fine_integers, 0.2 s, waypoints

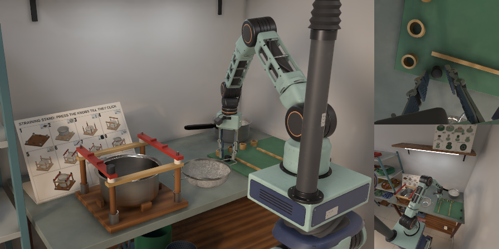R 537 -143 893, 0 0 -100, -85 -52 0, 41. Base. Camera -652 916 1551, 77 -55 -32, -58 -82 1
53728,-14335,89281,-27408,15338,-7,4093,0,0,0

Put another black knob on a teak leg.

53751,-14345,89229,-27408,15324,-31,4093,12,13,0
